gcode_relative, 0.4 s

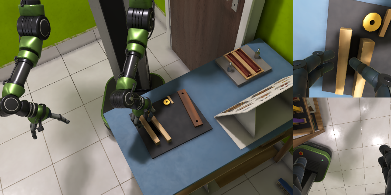R 599 -221 134, 2 0 -100, 45 -89 1, 126, tips 0 -75 146, 12 74 147, -12 74 147. L 529 183 61, 6 -1 -100, -54 84 -4, 26, tips 0 22 145, 12 -21 146, -12 -21 146. Base. Camera 1111 340 1122, -55 -12 -82, -5 99 -11

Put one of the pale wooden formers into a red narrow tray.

T1 G91 G1 X0.5 Y-0.1 Z-0.3
T2 G91 G1 X0.0 Y0.0 Z-13.3 A0.0 B0.7 C0.1 S16.7
T2 M100 (thumb) 0.0 1.9 1.5
T2 M100 (index) 0.0 5.1 1.6
T2 M100 (middle) 0.0 5.1 1.6
